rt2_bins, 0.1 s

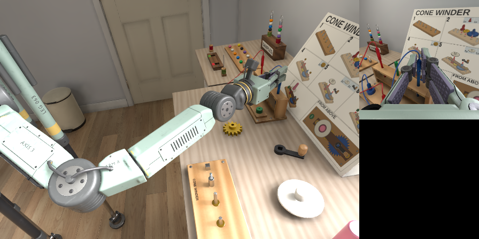R 828 530 939, 39 92 -4, 92 -39 3, 8. Camera 927 -107 1286, -48 61 -63, 84 52 -13

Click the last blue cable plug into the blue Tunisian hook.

0 128 128 128 128 128 128 255
